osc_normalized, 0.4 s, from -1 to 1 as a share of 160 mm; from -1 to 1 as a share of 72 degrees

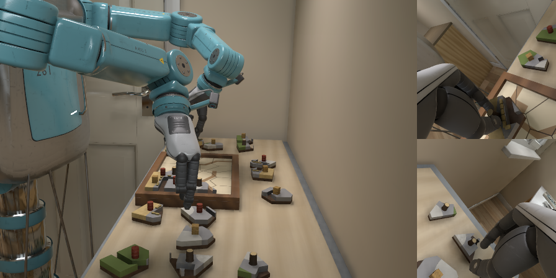R 500 -214 112, 1 1 -100, 43 -90 0, 11, tips 15 29 125, 16 65 125, 6 43 74. L 390 204 115, 2 2 -100, 98 -21 1, 1, tips 16 -36 124, 16 -60 125, 6 -44 70. Base. Camera 691 -848 377, -23 94 -24, 97 24 2

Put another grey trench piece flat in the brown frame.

[0.000, 0.000, 0.000, 0.000, 0.000, 0.000, 0.77, 0.000, 0.000, 0.000, 0.000, 0.000, 0.000, 0.000, 0.000, 0.000, -0.187, -0.339, -0.001, 0.001, 0.002, -0.413, 1.00, 0.000, 0.000, 0.000, 0.000, 0.000, 0.000, 0.000, 0.000, 0.000, 0.000, 0.000, 0.000]
